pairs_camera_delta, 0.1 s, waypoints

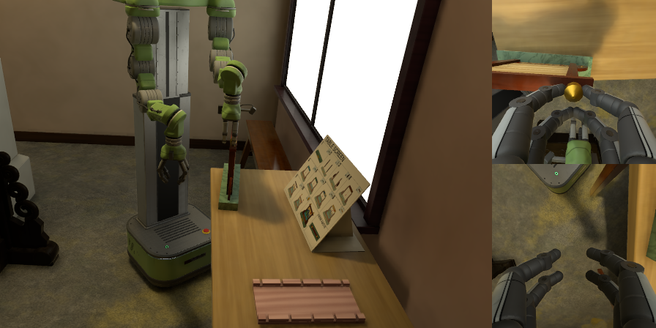R -283 57 1547, -8 90 43, 100 10 -1, 35, tips 18 -25 146, 18 25 147, -18 25 146, -18 -25 146. L -64 -90 1502, -8 90 43, 3 43 -90, 19, tips 18 17 146, 18 -18 146, -18 -5 145, -18 4 145. Base. Camera 842, 8 -90 -43

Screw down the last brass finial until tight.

R: position x=+0 y=+0 z=+0 thumb thumb_x=+0 thumb_y=+0 thumb_z=+0 index index_x=+0 index_y=+0 index_z=+0 middle middle_x=+0 middle_y=+0 middle_z=+0 ring ring_x=+0 ring_y=+1 ring_z=+0 | L: position x=-1 y=+1 z=+2 rotation rx=-0.7 ry=+6.3 rz=+3.3 grip=-15 thumb thumb_x=+1 thumb_y=-25 thumb_z=-13 index index_x=+1 index_y=+37 index_z=-20 middle middle_x=+0 middle_y=+34 middle_z=-24 ring ring_x=+0 ring_y=-34 ring_z=-24 | base forward=+0 left=+0 turn_left=+0.0
